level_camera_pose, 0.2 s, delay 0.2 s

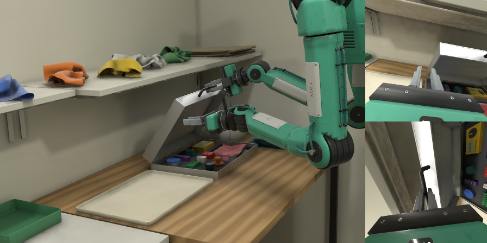R 87 295 1920, -84 31 44, 27 95 -16, 10. L 8 373 1703, -87 11 49, 49 0 87, 24. Base. Camera 585, -1 21 98, 100 4 0
R522574730416531544527595484010 L502593676413511549549500587024 B500500500

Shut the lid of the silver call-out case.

R524574729416533544528595484008 L503594660417523551553501585041
